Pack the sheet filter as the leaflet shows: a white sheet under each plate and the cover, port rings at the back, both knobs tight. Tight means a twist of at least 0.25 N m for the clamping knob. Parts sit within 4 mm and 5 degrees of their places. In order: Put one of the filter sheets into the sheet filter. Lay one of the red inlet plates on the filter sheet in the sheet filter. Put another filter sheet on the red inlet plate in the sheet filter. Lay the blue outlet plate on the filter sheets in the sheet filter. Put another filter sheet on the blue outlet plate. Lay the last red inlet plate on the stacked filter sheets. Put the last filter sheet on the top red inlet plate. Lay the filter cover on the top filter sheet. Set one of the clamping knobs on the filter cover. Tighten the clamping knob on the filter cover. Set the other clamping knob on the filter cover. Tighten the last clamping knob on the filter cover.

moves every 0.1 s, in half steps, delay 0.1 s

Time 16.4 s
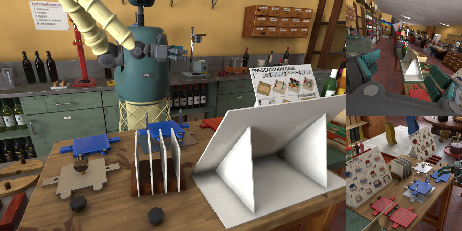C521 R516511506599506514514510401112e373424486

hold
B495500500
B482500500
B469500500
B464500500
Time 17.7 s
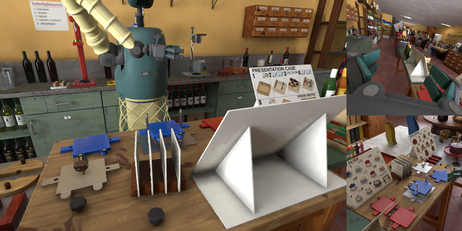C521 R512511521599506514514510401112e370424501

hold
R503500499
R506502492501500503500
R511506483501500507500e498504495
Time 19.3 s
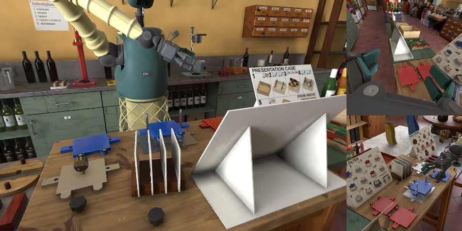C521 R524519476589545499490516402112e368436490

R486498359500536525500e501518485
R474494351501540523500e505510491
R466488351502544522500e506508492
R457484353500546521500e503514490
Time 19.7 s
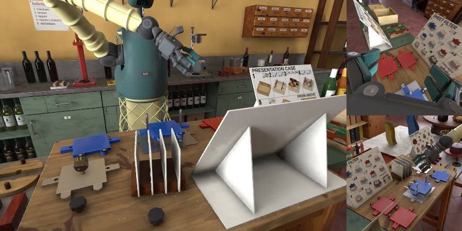C521 R520519445576561477461514409112e366442485

R448482355501548519500e502516488
R436480360501550516500e500518487
R428478370500552513500e499518488
R426478382501550512500e501518489
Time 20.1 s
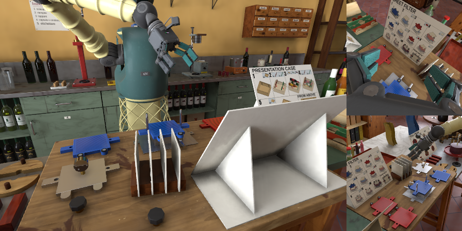C521 R507515414555570455430509429112e366447481

R424478395499548511500e501516489
R423478405499546511500e501516489
R426480418500542509500e501516489
R431482430499538506500e500514491
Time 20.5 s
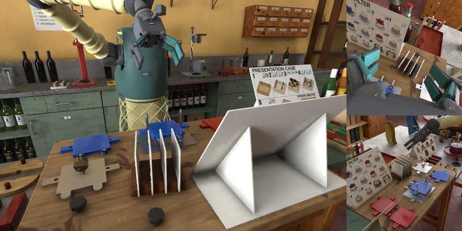C521 R490510391531574440410504457112e365452479

R439484443498534504500e499512493
R448486457498528504500e501510494
R458490469500522504500e499506497
R469492477498516504500e502504496
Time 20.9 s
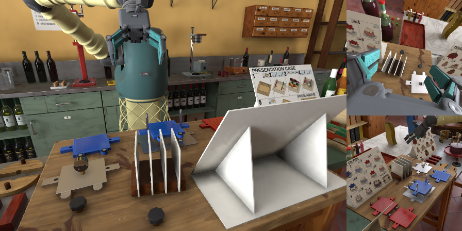C521 R477507380514575435402501480112e365455477

R482496486499510502500
R494498495
hold
hold
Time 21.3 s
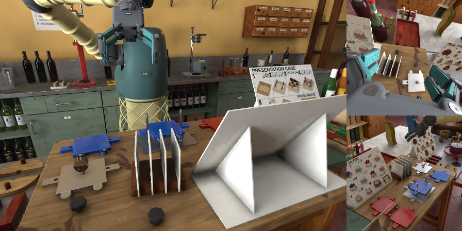C521 R473507377510575435401500486112e365456476

hold
hold
R501500503
hold
R501498503
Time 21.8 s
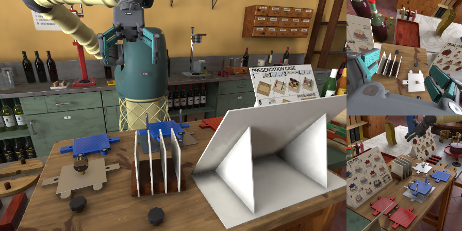C521 R473507377510575435401500486112e365456476

hold
hold
R502518496500500500490
R502538492500500500469
R503562486
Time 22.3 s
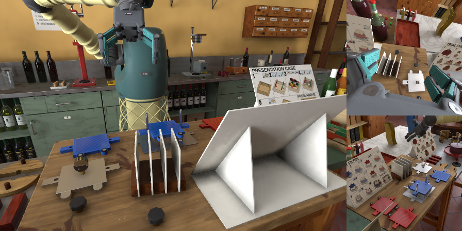C521 R473508377510575435401500486110e365456476

R503578481500500500466
R503590481
R504592480498500499469
R503588481
